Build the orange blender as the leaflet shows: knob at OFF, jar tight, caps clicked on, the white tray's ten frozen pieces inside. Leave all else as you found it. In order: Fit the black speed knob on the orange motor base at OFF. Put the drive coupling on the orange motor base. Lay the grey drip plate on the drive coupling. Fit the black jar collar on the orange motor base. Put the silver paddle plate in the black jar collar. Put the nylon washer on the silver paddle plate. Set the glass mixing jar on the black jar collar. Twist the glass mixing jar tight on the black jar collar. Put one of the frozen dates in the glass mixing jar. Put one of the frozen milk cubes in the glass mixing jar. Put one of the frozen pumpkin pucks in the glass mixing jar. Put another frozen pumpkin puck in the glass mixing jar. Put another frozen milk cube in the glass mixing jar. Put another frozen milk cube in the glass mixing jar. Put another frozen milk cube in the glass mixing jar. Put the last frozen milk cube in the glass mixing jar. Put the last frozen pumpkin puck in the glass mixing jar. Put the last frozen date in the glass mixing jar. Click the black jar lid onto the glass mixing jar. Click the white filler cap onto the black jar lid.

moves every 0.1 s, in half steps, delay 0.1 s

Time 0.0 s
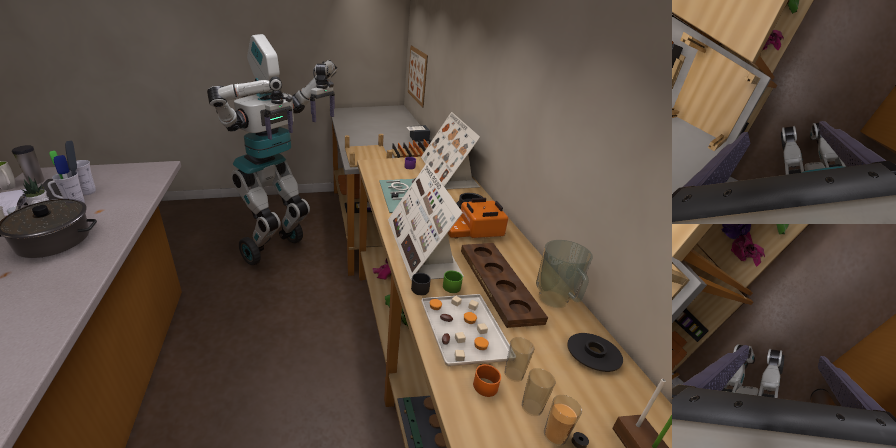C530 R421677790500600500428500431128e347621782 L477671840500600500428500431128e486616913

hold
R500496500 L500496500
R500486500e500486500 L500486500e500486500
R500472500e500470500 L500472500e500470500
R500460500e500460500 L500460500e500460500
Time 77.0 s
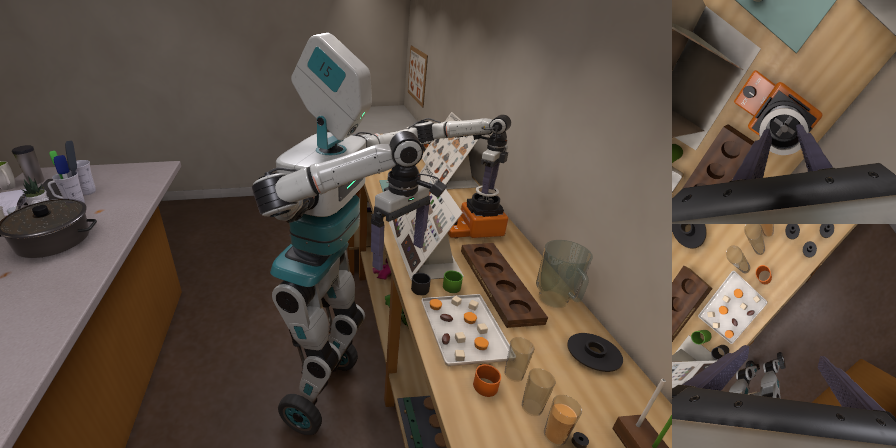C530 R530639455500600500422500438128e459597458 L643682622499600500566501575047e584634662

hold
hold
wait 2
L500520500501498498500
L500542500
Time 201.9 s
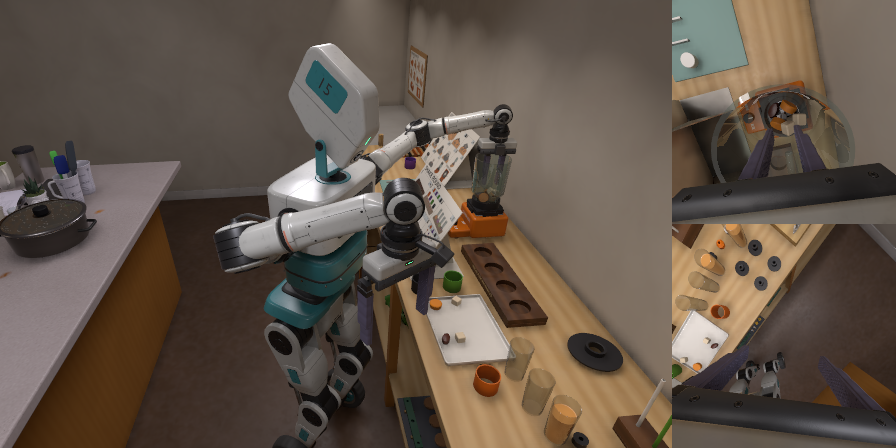C530 R520639398500600500416500445128e450598407 L643671618500600500600500497037e572624631

hold
hold
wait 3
L501500498
hold
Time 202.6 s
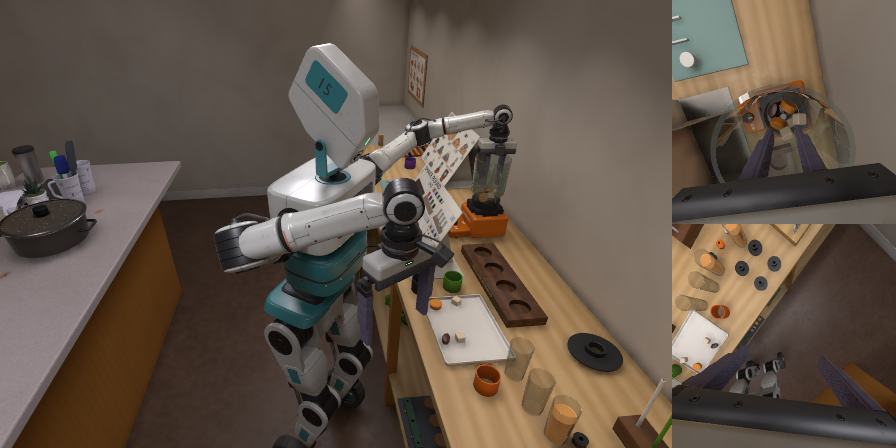C530 R520639398500600500416500445128e450598407 L643672618500600500600500497037e572624631

hold
hold
L500474500
L500448500
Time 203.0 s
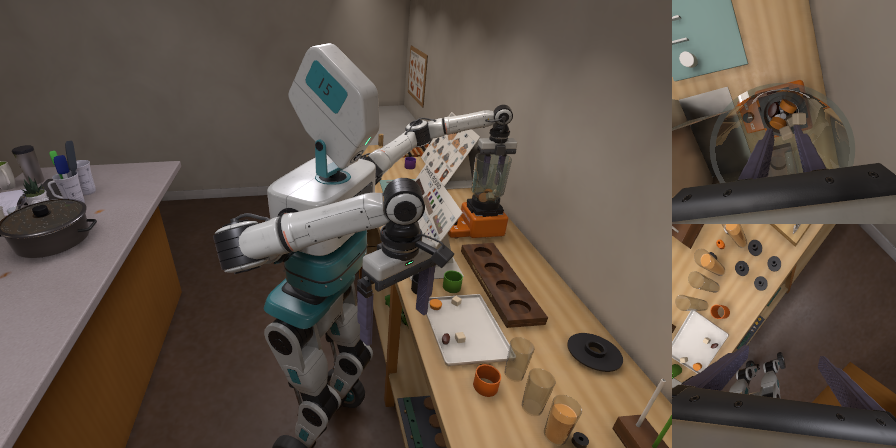C530 R520639398500600500416500445128e450598407 L643671617500600500600500497037e572624631

L500420500
L499402496
L498398480502498501500
L496408461502494501500e511438453
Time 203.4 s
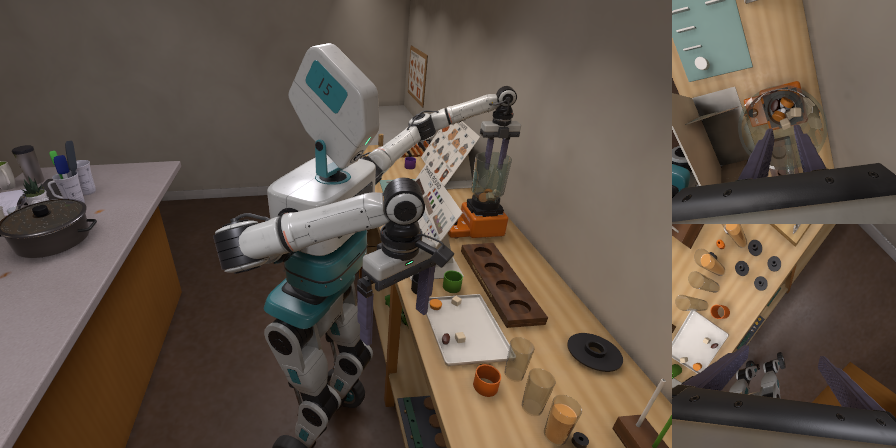C530 R520639398500600500416500445128e450598407 L643655617500600499600500497037e574616626

L496430434502484501500e503444457
L492452413500472500500e503458465
L492474401500468500500e505472470
L491488396500470500500e507480471
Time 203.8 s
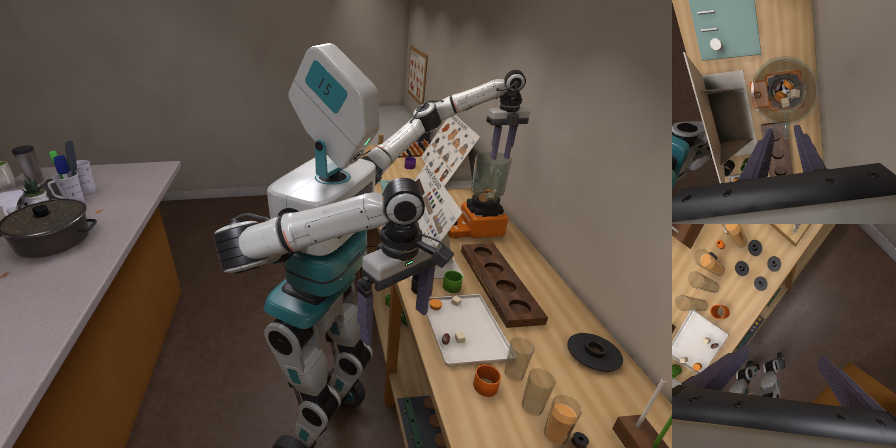C530 R520639398500600500416500445128e450598407 L642639601500600500599500512037e576605617

L488500393500470500500
L484508394498468499500
L481520397498468499500
L477530402498470499503
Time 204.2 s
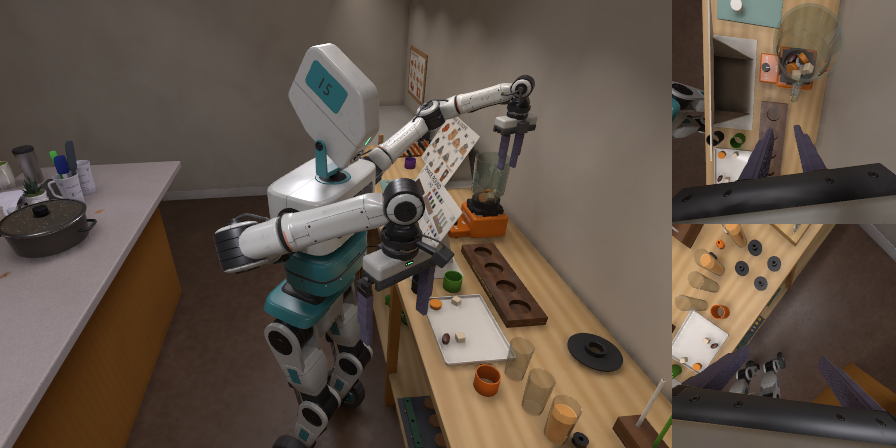C530 R520639398500600500416500445128e450598407 L639638580500600501595500532037e577601611

L473540407497470501500
L470550411497470501500e507498483
L469556414498470499500e506496483
L468558416498470499500
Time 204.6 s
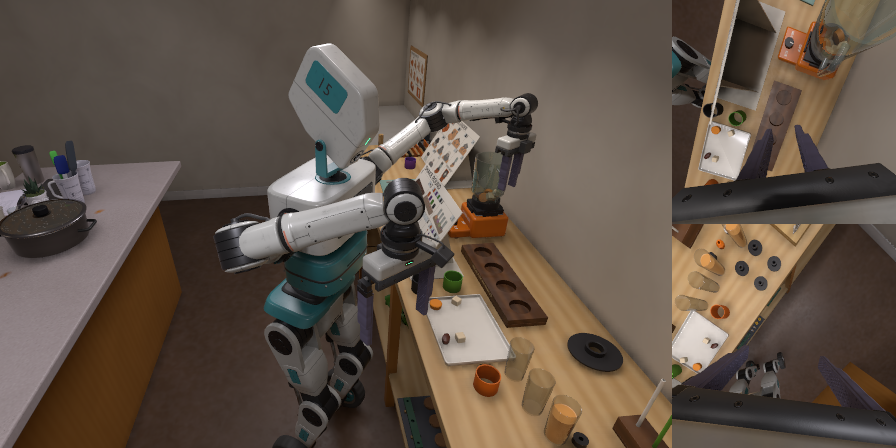C530 R520639398500600500416500445128e450598407 L633649557500600501584500555040e579601607

L469560419497470501500
L469560419497470501500
L469560419500470500500e522512465
L468560416500470500503
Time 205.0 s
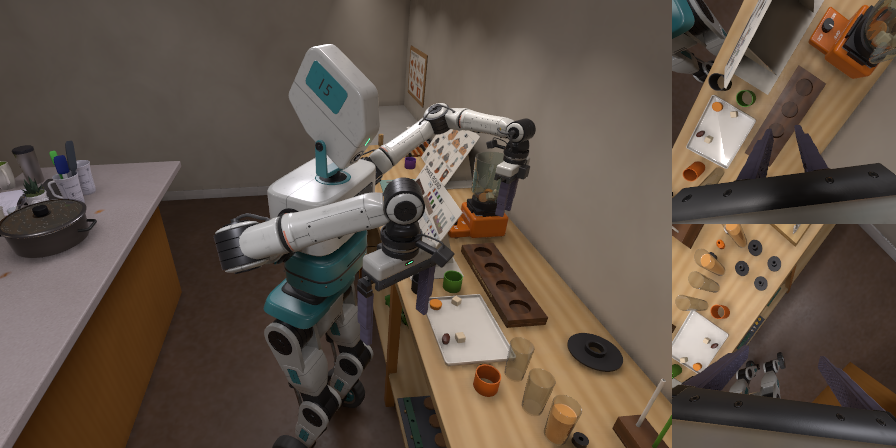C530 R520639398500600500416500445128e450598408 L626662539500600501569500572040e582601601

L468560416498472499500
L466558418498472499500
L463556419498470499500
L461554420498470499500
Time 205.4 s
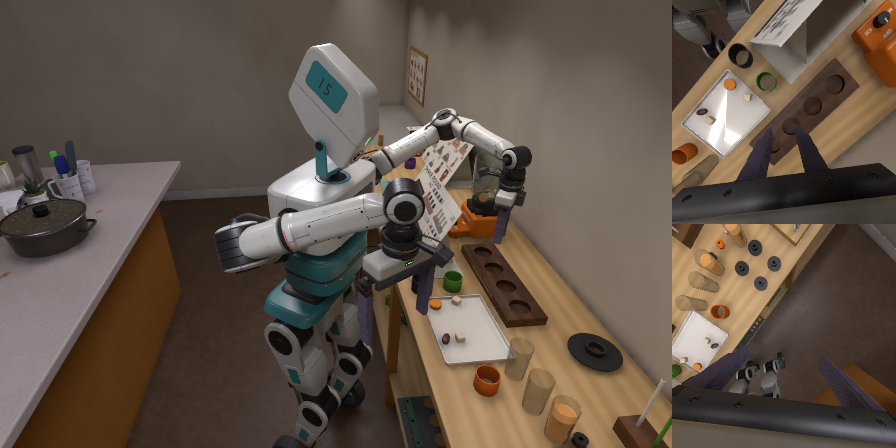C530 R520639398500600500416500445128e450598407 L618675521500600501552499586040e586603590

L455552418498470499500
L452550420498470499500e501498431
L450548421498470499500
L445544422500470500500
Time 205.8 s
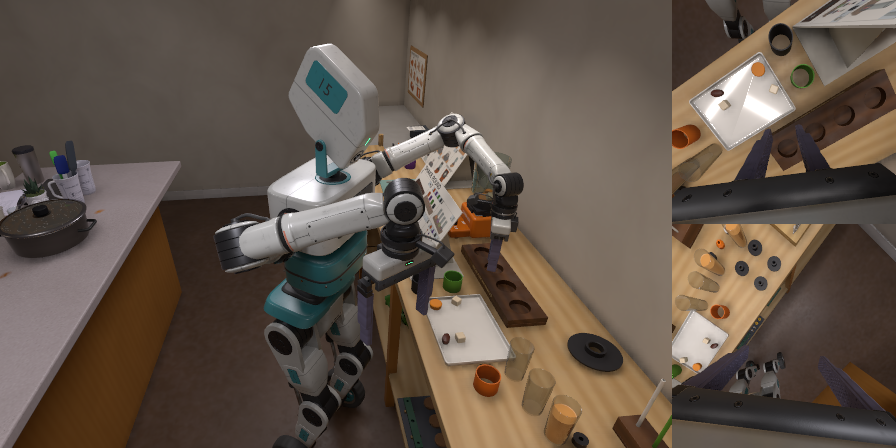C530 R520639398500600500416500445128e450598407 L608687503500600501531499595043e588603575

L442542420499472502500
L441540422497472501500
L438540424498470499500
L438540424498470499500
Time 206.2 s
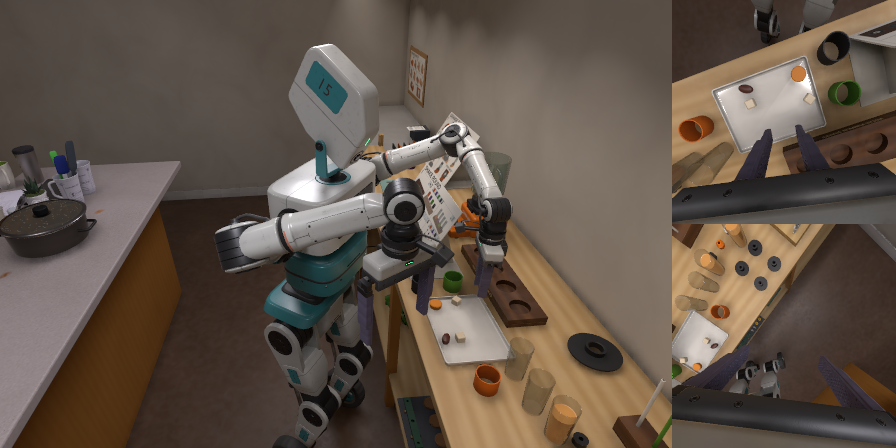C530 R520639398500600500416500445128e450598407 L597695488499600501512500599043e587605558

L438540424498472499500
L441540429500474500500e470514423
L461542452500482500500
L483544480498492499500
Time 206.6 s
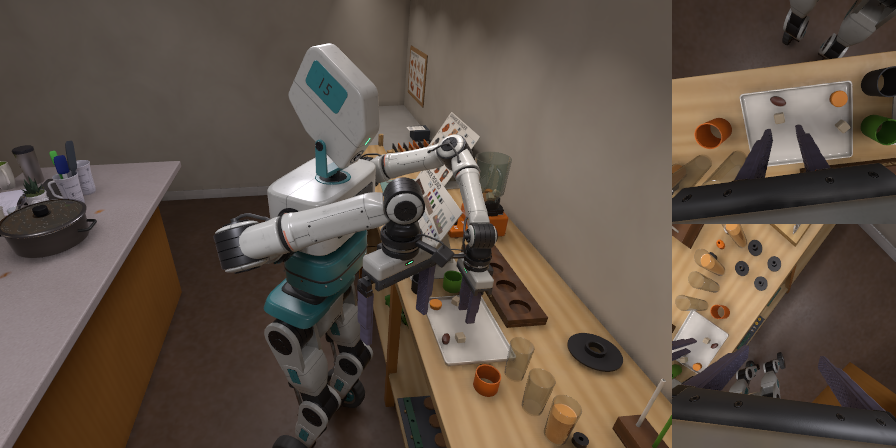C530 R520639398500600500416500445128e450598407 L584704471500600501490499600043e581608541

L497528495
hold
hold
hold
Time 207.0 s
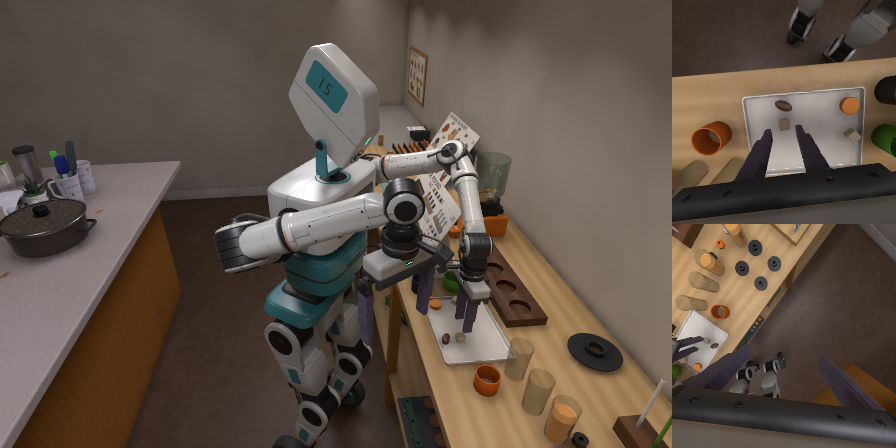C530 R520639398500600500416500445128e450598407 L581710468500600500487500599043e580611537

L500500500
hold
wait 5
L499514502
L499528502
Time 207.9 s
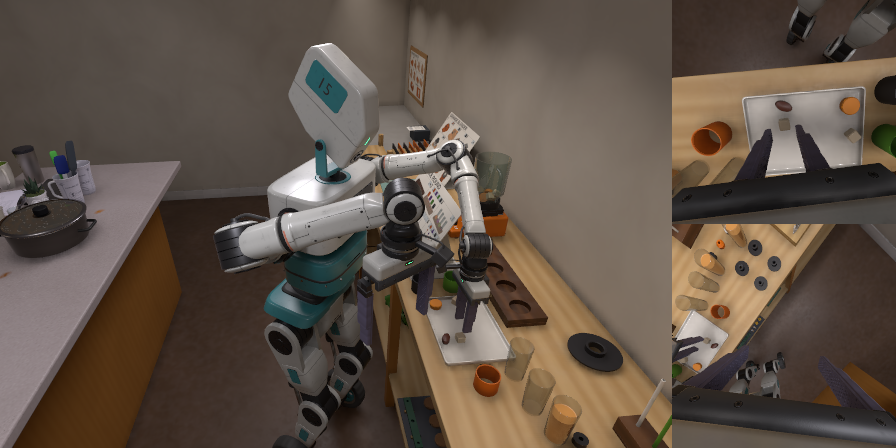C530 R520639398500600500416500445128e450598407 L581710468500600500487500599043e580611537

L500544500
L501554498
L500548500502500501500
L500532500
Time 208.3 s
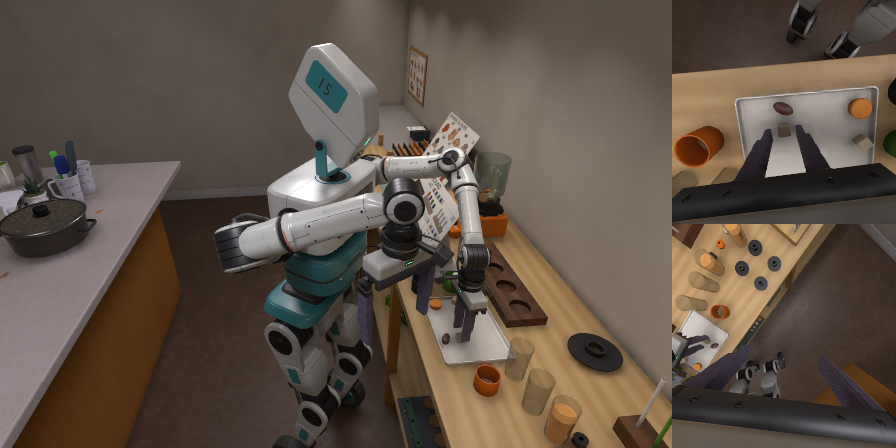C530 R520639398500600500416500445128e450598407 L581720469500600500487500599043e581616535

L500520500
L500514500498500499477
L500510500e505510504
L500506500
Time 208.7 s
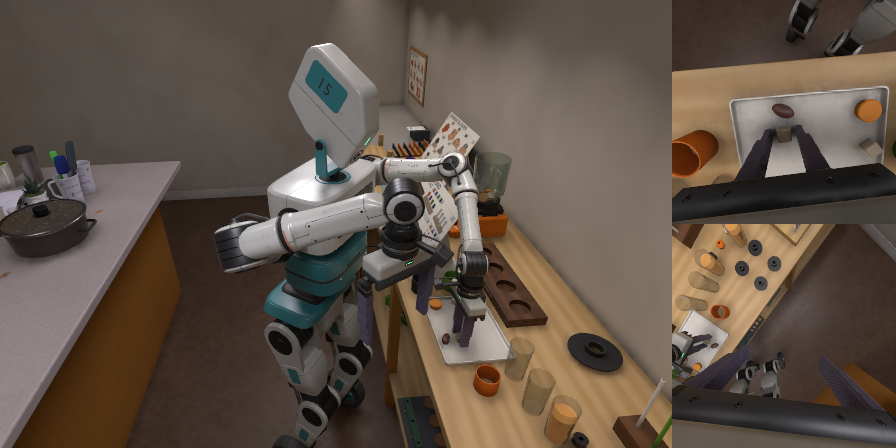C530 R520639398500600500416500445128e450598407 L581724469500600500487500599043e581619533

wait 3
L500500500500500500495
hold
hold
L502474501500500500507
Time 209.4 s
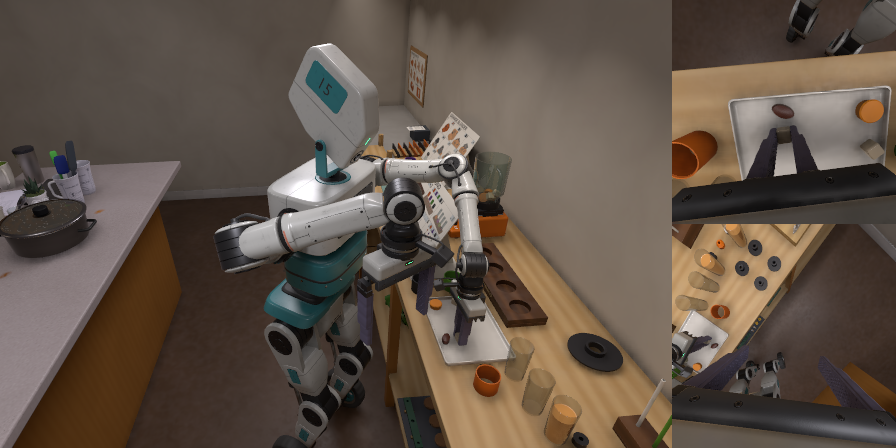C530 R520639398500600500416500445128e450598407 L581725469500600500487500599024e582620534

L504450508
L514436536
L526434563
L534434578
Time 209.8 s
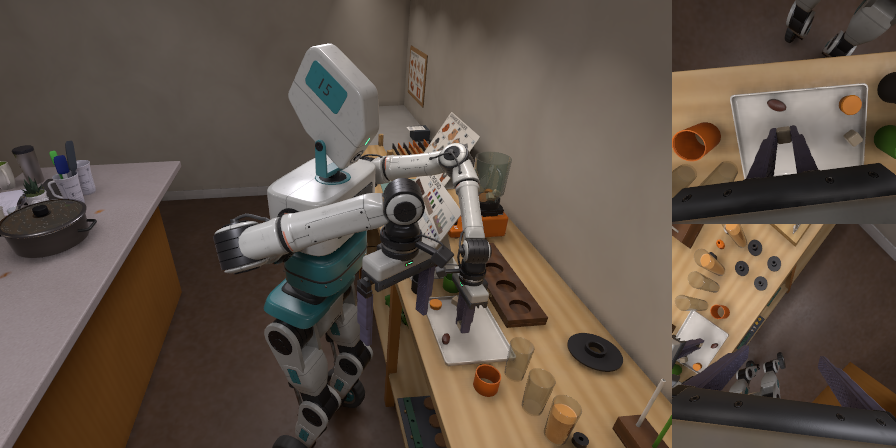C530 R520639398500600500416500445128e450598407 L583714474500600500487500599024e583614539

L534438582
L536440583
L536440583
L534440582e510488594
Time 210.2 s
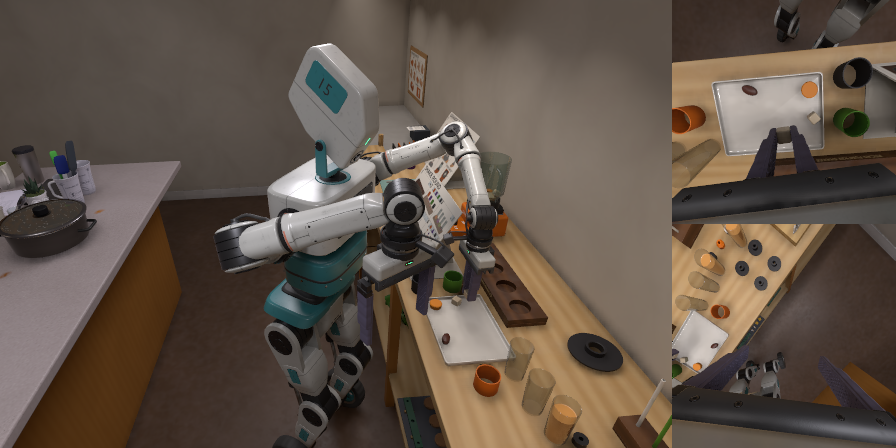C530 R520639398500600500416500445128e450598407 L591700492500600499487501599024e586604559

L536440583e505496594
L536440583
L536440583
L534440582
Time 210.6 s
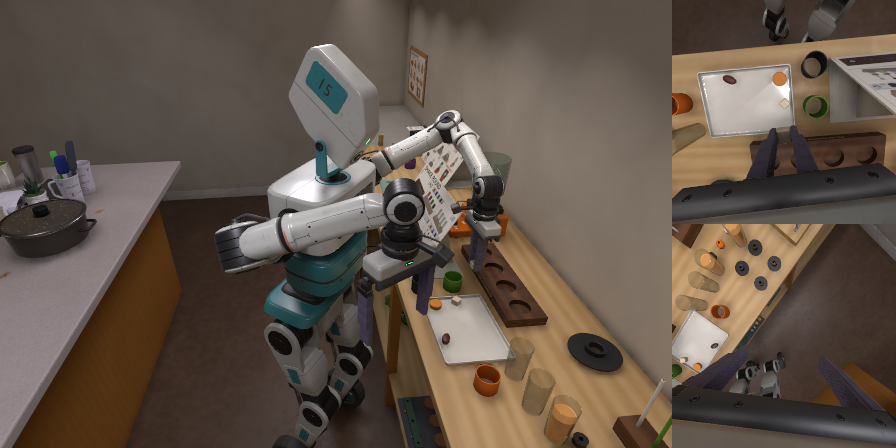C530 R520639398500600500416500445128e450598407 L599687510500600499487501599024e587601580

L534440582e491512579
L536440583
L538440584
L537440581
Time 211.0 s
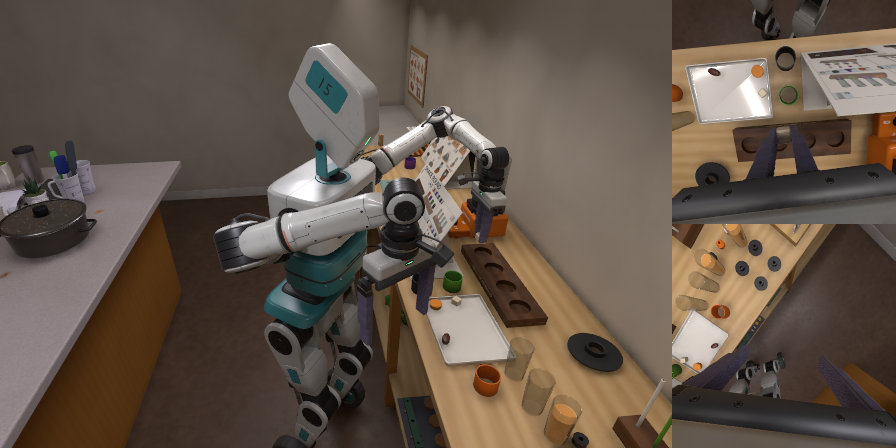C530 R520639398500600500416500445128e450598407 L607673528500600499487501599024e584603598

L535438581
L536438583
L536440583
L537440581
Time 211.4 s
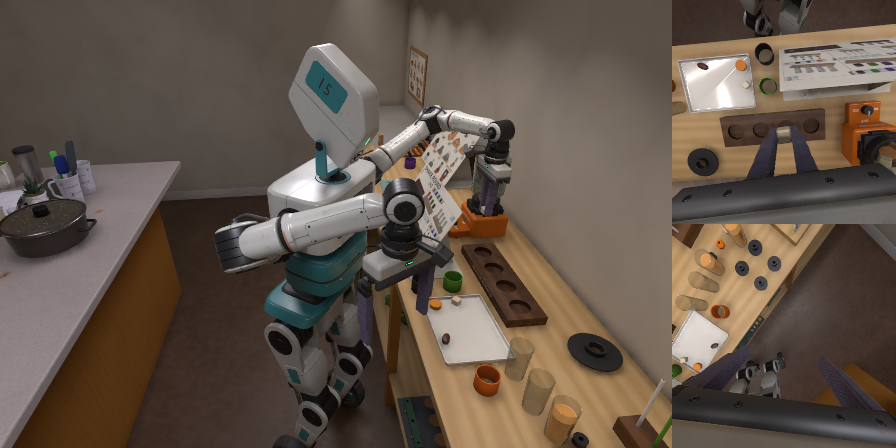C530 R520639398500600500416500445128e450598407 L614660546499600499487501599024e580605611

L537440581e482496524
L536442583
L538444586
L539450588
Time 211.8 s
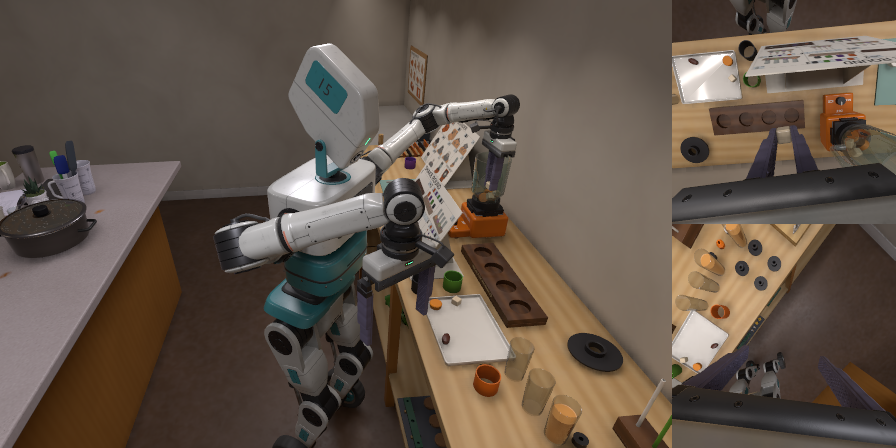C530 R520639398500600500416500445128e450598407 L622647565499600499487501599024e576606617

L540458591
L543470594e487488506
L545480596e487480502
L544490598e491486501
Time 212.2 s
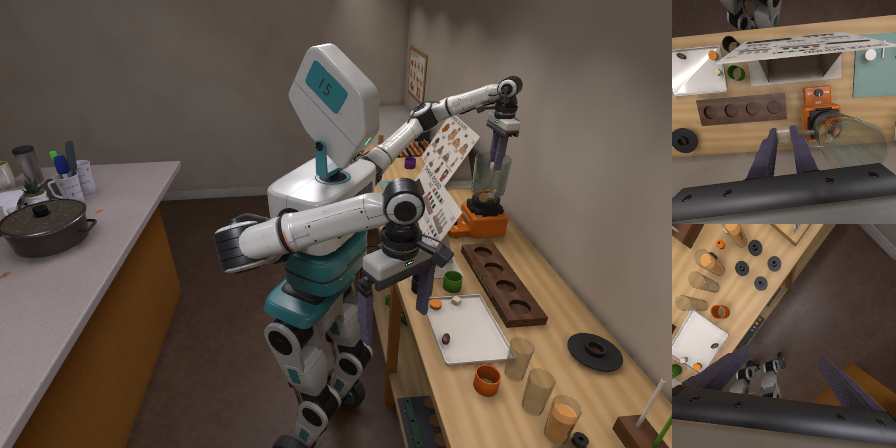C530 R520639398500600500416500445128e450598407 L630639582499600499487501599024e574605619

L544498598e499496497
L546506599
L546514599
L542532591
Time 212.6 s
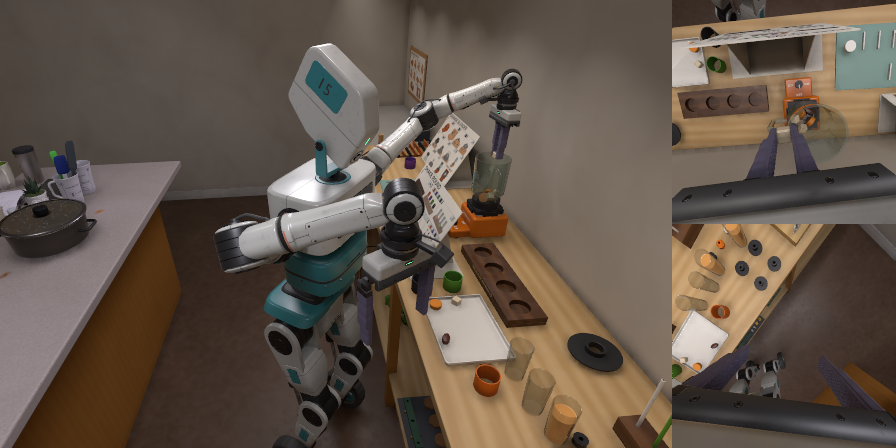C530 R520639398500600500416500445128e450598407 L640639607499600499487501599024e574604619

L538550579e520530496
L528568555
L517582533
L508588513
